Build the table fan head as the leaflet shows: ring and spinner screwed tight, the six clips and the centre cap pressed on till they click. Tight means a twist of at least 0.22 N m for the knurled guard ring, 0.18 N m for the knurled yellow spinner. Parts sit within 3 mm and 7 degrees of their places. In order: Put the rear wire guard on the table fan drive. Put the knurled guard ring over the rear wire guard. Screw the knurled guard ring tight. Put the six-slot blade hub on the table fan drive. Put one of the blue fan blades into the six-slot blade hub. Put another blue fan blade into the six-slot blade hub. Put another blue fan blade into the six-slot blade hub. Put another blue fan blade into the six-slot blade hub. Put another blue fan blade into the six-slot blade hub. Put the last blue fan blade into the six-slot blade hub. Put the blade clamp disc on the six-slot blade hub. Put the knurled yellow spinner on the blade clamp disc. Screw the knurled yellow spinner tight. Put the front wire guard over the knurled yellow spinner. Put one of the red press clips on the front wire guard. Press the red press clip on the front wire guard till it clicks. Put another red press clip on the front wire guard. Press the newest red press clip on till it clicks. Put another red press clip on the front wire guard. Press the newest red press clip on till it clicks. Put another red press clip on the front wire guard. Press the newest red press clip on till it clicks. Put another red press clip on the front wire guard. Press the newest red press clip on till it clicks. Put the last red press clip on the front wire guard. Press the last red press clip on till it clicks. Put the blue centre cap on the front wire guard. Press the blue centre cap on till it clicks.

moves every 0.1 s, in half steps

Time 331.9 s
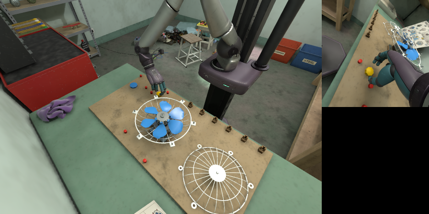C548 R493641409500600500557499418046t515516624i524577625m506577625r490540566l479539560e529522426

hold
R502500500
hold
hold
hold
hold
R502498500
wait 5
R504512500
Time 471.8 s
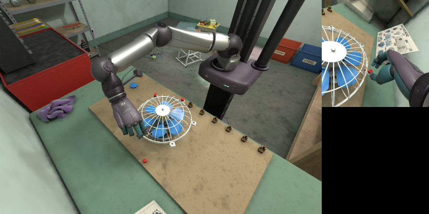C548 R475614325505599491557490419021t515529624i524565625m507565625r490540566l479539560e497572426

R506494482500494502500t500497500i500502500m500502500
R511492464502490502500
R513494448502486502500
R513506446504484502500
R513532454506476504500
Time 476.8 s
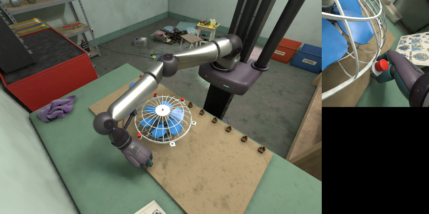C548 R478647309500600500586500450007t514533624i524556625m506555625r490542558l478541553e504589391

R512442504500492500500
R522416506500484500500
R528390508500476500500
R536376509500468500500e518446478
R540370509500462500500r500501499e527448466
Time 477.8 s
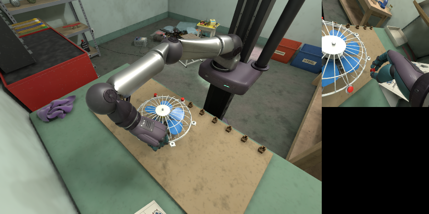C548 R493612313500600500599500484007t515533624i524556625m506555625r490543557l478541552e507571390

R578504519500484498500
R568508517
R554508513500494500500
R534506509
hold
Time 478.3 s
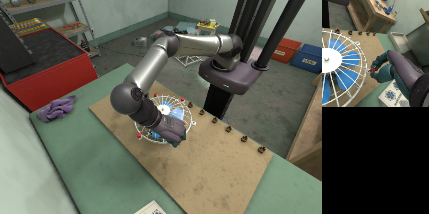C548 R506613315500600500600500491007t515533624i524556625m506555625r490543557l478541552e504569398

hold
R502498502500500498500
hold
hold
hold
Rt501508498i498494498r500500499l500501499
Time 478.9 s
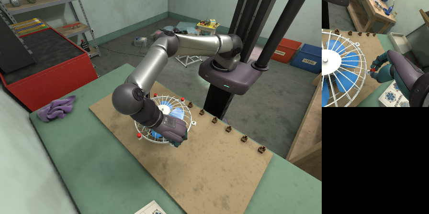C548 R507613315501600500600499491007t515533624i524556625m506555625r490543557l478541552e504570398

hold
hold
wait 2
R500500502
Re500506498
hold
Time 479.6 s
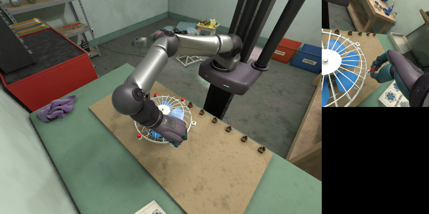C548 R507613315501600500600499491007t514533624i523556625m506555625r490543556l478542551e504570398

hold
hold
R502510502502500500500
R502522502
R502526502
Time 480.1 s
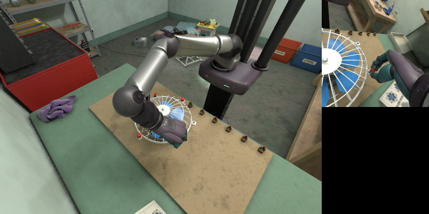C548 R507616315501600501600499491007t514533624i523556625m506555625r490543556l478542551e504571398

R502522502
R502516504
R502512504
R500508502
hold
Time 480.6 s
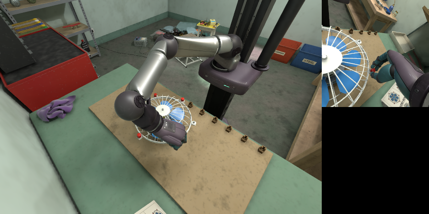C548 R507619316501600501600499491007t514533624i523556625m506555625r490543556l478542551e503572398

hold
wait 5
Rt501504499i500497499m500499499
Rt500501500i500499500m500499500
Rt500498500i500502500m500502500
Rt500496500i500504500m500504500
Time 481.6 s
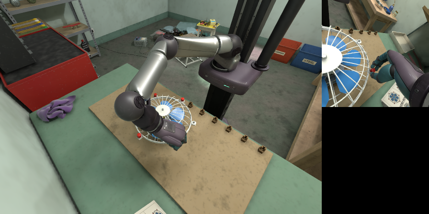C548 R507619315501600501600499491010t514532625i524557626m506556625r490543556l478542551e503572398

hold
Rt500498500i500504500m500504500r500500501
Rt501502500m500504500r500499502l500499501
Rr500498506l501498503
Ri500501500r500499504l501498505
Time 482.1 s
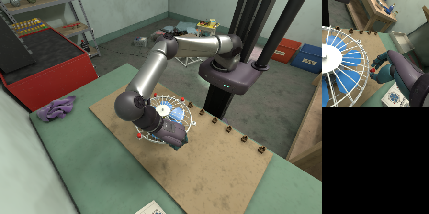C548 R507619315501600501600499491016t515530624i524562626m506562625r490542558l478541552e503572398

Rr500499506l501497505
R500498502500500496500r500499505l501499505
R496498504500500490500r500498503l501500504
R494500504500500486500r500500502l501500502
R492500504498500486500r500500501l500500501
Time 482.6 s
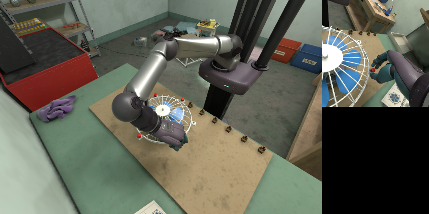C548 R507619316505600501600495492016t515531624i524562626m506562625r490540565l479539559e503574397

R494498502498500490500
hold
R498500502500500498500
R500500502
hold
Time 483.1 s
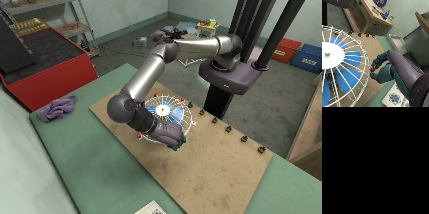C548 R506619316510600500599491491016t515531624i524562626m506562625r490540566l479539559e503575396

hold
Rt500505500i500495500m500495500
hold
Rt500505500i500494500m500495500
Rt500505500i500500499m500501500
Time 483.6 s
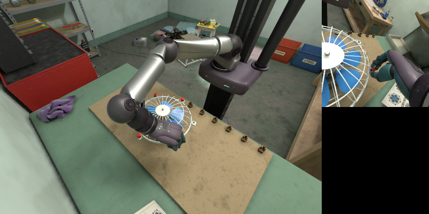C548 R506619316510600500599491492009t515535625i524559626m506559626r490540566l479539559e503575396

Rt501506498i499496498m500497498
Rt502515494i498491497m499492496r500501498l500501498
Rt503523490i497486495m499487494r500500497l501500497
Rt503524489i497485494m499487494r500500497l501500497
Rr500500497l501501498
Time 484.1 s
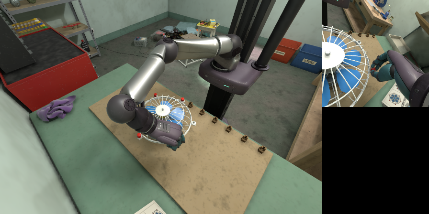C548 R506619316509600500599491491005t515538624i524558625m505557625r490540563l479539556e503575396

Rr500500497l501500498
R502498502t502523490r500500497l500500498
Rr500500497l500500498
hold
Rr500501497l500501498
hold
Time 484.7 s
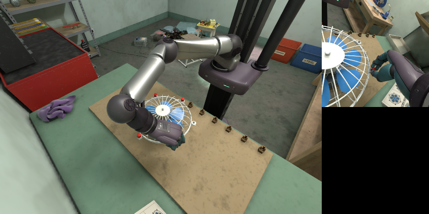C548 R506619316509600500599491491004t515538624i524558625m505557625r490540559l479540553e503575396

R502502502
R502506504r499501499l500501499
R502512506
R502514506
R502516504504500500500r500502499
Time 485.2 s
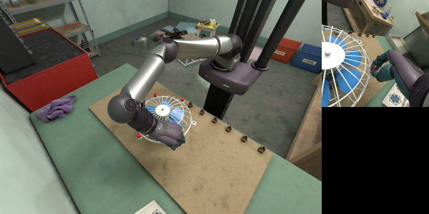C548 R506620316510600500599491492004t514538624i524557625m505557624r490542557l478542551e503576397

R500516502510500498500
R502514502508500502500
R504512504502500508500e498502506
R504512506492500510500e488506524
R500512508486500502500e485514536
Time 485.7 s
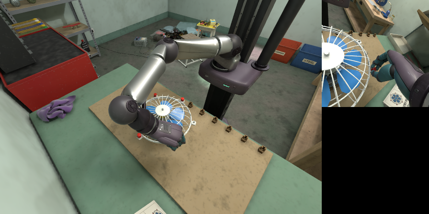C548 R506620316507600502599493491004t514538624i524557625m505557624r490543556l478542551e503575397

R498512508488500492500
R496512506498500484500
R498512502506500488500
R500512502508500498500
R502508502506500506500
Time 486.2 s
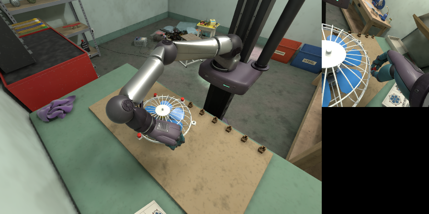C548 R506620316513599498599487491004t514538623i524557625m505558624r490543556l478542551e503578397

R502498500
R502492500
R500490500
R500488500
hold
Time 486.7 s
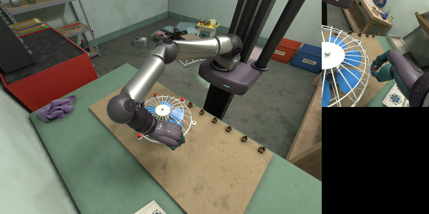C548 R506619316510599501599490491004t514539623i524558625m505558625r490543556l478542551e503576397

hold
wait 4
Rt501512496i498492498m500494498
Rt499500500i500499500m500499500
Rt500498500i500502500m500502500
Rt500496499i500504499m500504499
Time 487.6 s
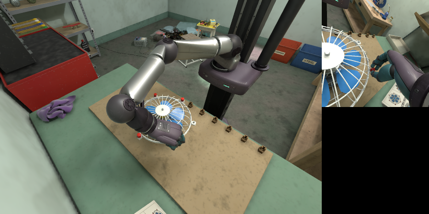C548 R506619316510599500599490491007t514537624i524559626m505558626r490543556l478542551e503576397

Rt500493500i500506500m500507500r500499502l500499501
Ri500505500m501505500r500500504l500498504
Rt501496501r500499504l500499503
Rr500497504l501499506
Rt501499500r500497504
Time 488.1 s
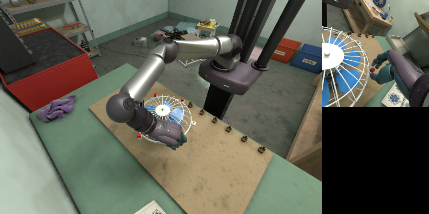C548 R506618316510599500599490491020t515529624i524565625m506565625r490541560l478540555e503576396

Rr500499504l501499504
R502494502r500501503
R502486502r500500502
R502476502r500500502
R502472502
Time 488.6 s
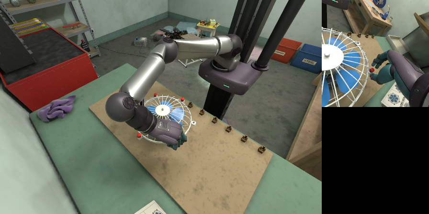C548 R506617316510599500599490491021t515529624i524565625m506565625r490540565l479539559e503575396

R502476502
hold
hold
hold
hold
R496484516500504502500t500497500i500503500m500503500
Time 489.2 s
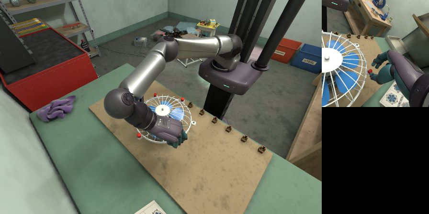C548 R506614316510599500599490491021t515529624i524565625m506565625r490540566l479539559e504573396

R491466532500508502500
R483440560500518502500
R475426586500526500500e478464606
R466426611500536502500e478462640
R462438631500544502500e483466664
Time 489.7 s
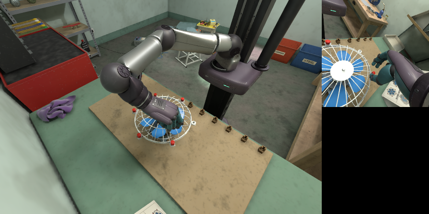C548 R502603328509600499597491478026t515526624i524568625m506567625r490540566l479539559e500567412

R458458643500550502500
R458476649500554502500
R456490653500556500500
R456498653502558502500e543484681
R456500653502562502500e557486671
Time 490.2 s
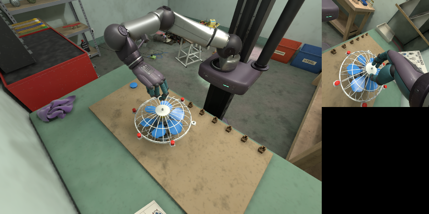C548 R492598358506600496582493443027t515526624i524568625m506567625r490540566l479539559e503561450

R456500651502564502500e571488661
R456498653502566502500e584486649
R456498651502566502500
R458498651502566502500
R458502651502566502500
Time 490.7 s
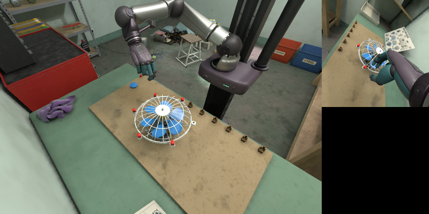C548 R482598389503600496547495412027t515526624i524568625m506567625r490540566l479539559e520558482

R458512649504568500500e604490596
R458528647504568500500e601496584
R460552639504566500500e593506571
R462572629504564500500e585512561
R466592619504562500500
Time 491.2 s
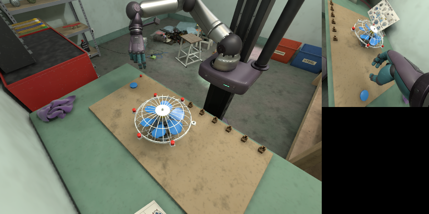C548 R473605419501600497501497400027t515526624i524568625m506567625r490540566l479539559e541558499

R468602612504558502500
R468608608504554502500
R470608604502548502500e542486513
R470604600502542500500e528468498
R472594594502536500500e514466492
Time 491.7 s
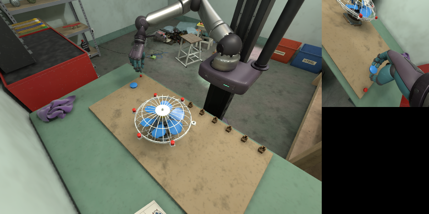C548 R467625440500600498467498406027t515526624i524568625m506567625r490540566l479539559e551558505

R477580580504528500500e504486496
R481566566502522502500e500504502
R487550546e498516506
R491534532502508500500e498516506
R496518518502502500500
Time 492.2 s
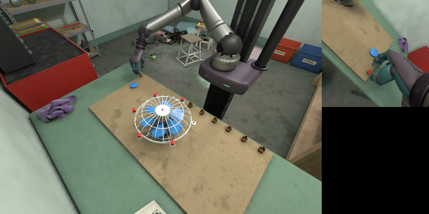C548 R462641455500600499450499413027t515526624i524568625m506567625r490540566l479539559e552559505

hold
hold
hold
hold
R502500498
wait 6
R502498496
hold
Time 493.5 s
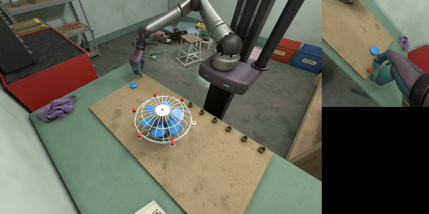C548 R462642456500600500450500413027t515526624i524568625m506567625r490540566l479539559e551559505

hold
hold
hold
R500512498
R500526496500502500500
R500536496
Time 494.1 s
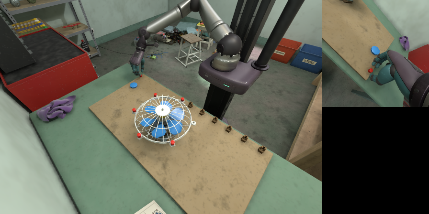C548 R461644456500600500450500413027t515526624i524568625m506567625r490540566l479539559e551560505

R500534496
R502522496
hold
hold
hold
Rt500504500i500495500m500496500
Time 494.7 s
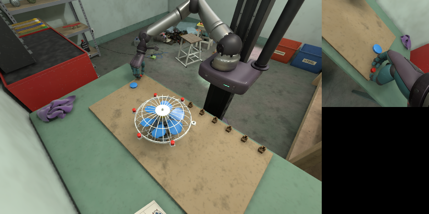C548 R461648455500600500449500414027t515526624i524568625m506567625r490540566l479539559e550562506

hold
Rt500504500i500495500m500496500
Rt500503500i500495500m500496500
Rt500503500i500495500m500496500
Rt500503500i500495500m500496500
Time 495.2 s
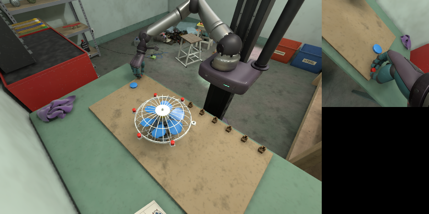C548 R461648455500600500449500414013t515532624i524559626m506560625r490540566l479539559e550562506

Rt500503500i500494500m500496500
Rt500503500i499494500m500496500
Rt500499500i499499499m500496500
Rm500495500
Rt500504499i499496499m500500499
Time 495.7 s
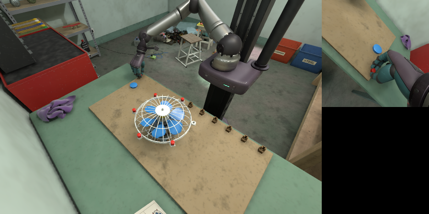C548 R461648455500600500449500414010t515531624i524556625m506556625r490540566l479539559e550562506

Rt501510498i499494499m500500499r500500498l500501498
Rt500509498r500500497l500500497
Rm500498499r500500497
Rt501506499r500500497l501500498
Rr500500497l501501498
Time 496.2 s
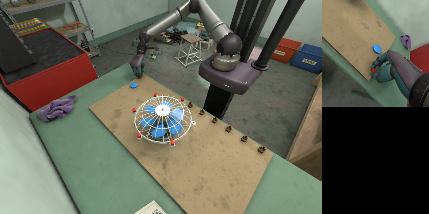C548 R461648455500600500449500414008t514533624i524555626m506557625r490540562l479539556e550562506

Rr500500497l501501498
hold
Rt502507498r500501498l500501498
R502494496
R504482494
R510466484500498500500
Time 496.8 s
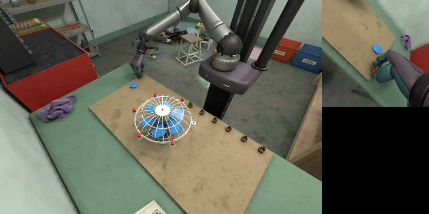C548 R462647455500600500449500414008t514533624i524555626m506557625r490541559l479541553e550561505

R519448468
R531430448500494500500e518438480
R539410431500492500500e521408462
R547396419500490500500e525386444
R551388411500490500500e529376430
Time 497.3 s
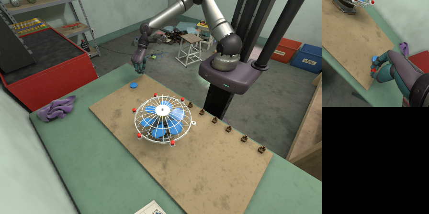C548 R468633445500600500453500412008t514533624i524555626m506557625r490541559l479541553e553547500

R553386409500490500500t503508498m500497499r499501499e535376419
R555386409500488500500l500500499e540378407
R558392405498486500500t503509497i499494498m500496498r500501498e544386397
R560400397498484500500t502509497r500501498l500501498e546394389
R564418389498484498500e544410391
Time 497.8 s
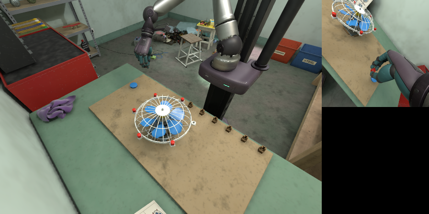C548 R479610426499600500461500408007t516534624i524555626m506556625r490542557l478541552e562522481

R570440379500484498500e540430401
R574464373500484498500e531448418
R578482367500484500500
R578494367498484500500
R580498367498484500500
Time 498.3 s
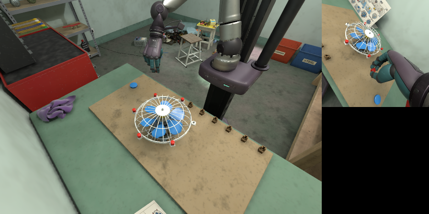C548 R492601402500600501471500404007t516534624i524555626m506556625r490542556l478542551e568510463

R578500367498486500500
R578500367500486500500
R578500365500486500500
R580500367498486498500
R578502367498486498500
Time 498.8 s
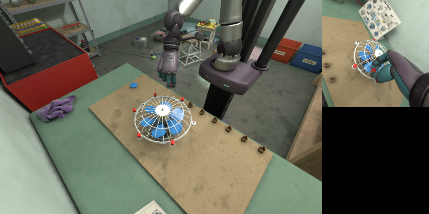C548 R510602372500600501482501402007t516534624i524555626m506556625r490542556l478542551e568507452

R578506369498486500500
R574518375498488500500
R566532387498490500500
R556544407498494500500
R543550427498496500500
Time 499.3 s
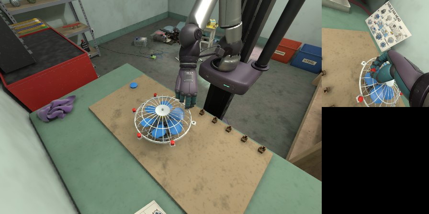C548 R525606347501600500490500400007t516534624i524555626m506556625r490542556l478542551e559506439

R533546447
R523536462
R514524478500498502500
R508512490
hold
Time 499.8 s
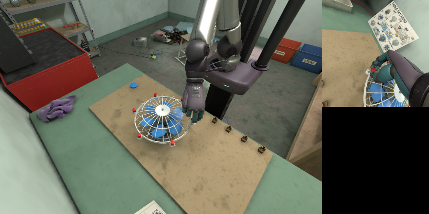C548 R530613339500600500492500400007t516534624i524555626m506556625r490542556l478542551e553508432

hold
Rt500509497i499495498m500498499r500501499
hold
hold
Rt501507499
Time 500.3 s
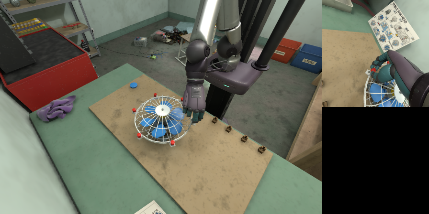C548 R530614338500600500492500400007t514534624i525555626m506557625r490543556l478542551e553508432

R500498504t502505499i499496499r500499501l500499501
Rr500499502
R500498506l501499502
R500498504
hold
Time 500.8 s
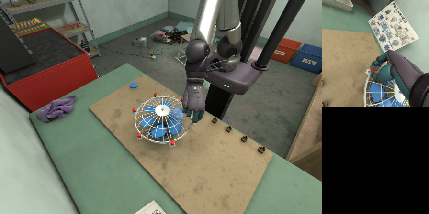C548 R530614339500600500492500400008t515533624i525555626m506557625r490542558l479541553e553508432

hold
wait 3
R500512502500500496500
R502524502
R502528502498500494500
R502522502
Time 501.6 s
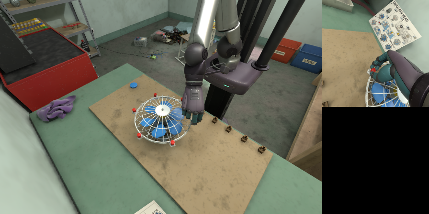C548 R530616339502600500492500400008t515533624i525555626m506557625r490542558l479541553e550509431

R500516504
R500514504
hold
hold
hold
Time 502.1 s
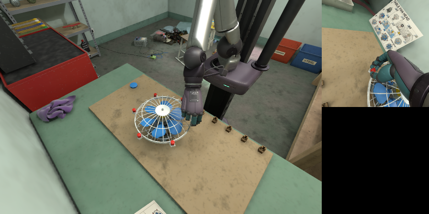C548 R530619339503600499492500400008t515533624i525555626m506557625r490542558l479541553e547510431

hold
hold
Rt501507498
hold
hold
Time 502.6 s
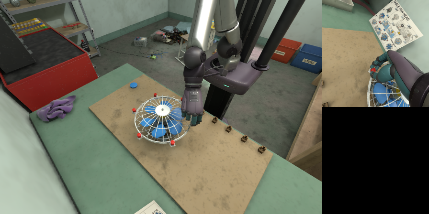C548 R530619339503600499492500400007t515534624i525555626m506557625r490542558l479541553e547510431

Rt501503499i499498499m500499500
Rt500499500i500499500m500499500
Rt500498500i500502500m500502500
Rt500496500i500504500m500504500
hold
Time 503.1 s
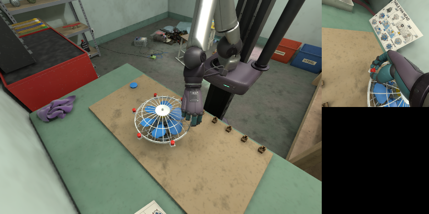C548 R530619339503600499492500400014t515530624i525558626m506560625r490542558l479541553e547510431

Rt500499500i500505500r500500501l500500501
Rt500502500i499504500m500501500r500499504l500500503
Rt500502500i499503499m500501500r500499505
Rr500500504l500500503
Rr500500502
R502500504498500502500r500500502l500500502
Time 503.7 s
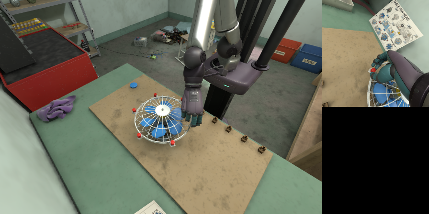C548 R530619339503600499492500400016t515531624i524563625m507562625r490542563l478541557e547510431

R502498506492500502500i500499500
R502498510488500502500r500500502
R500496510486502502500r500499501l500499501
R500498508488500502500r500499501
Rr500499501
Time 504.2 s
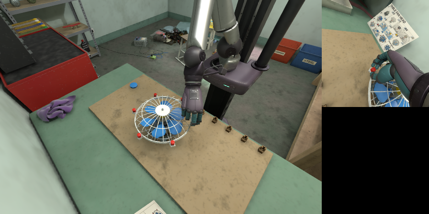C548 R530619340502600493491493401016t515531624i524562625m507562625r490541565l478540559e544512436

Rl501499501
hold
hold
Rt500504500i500496500m500495500
hold
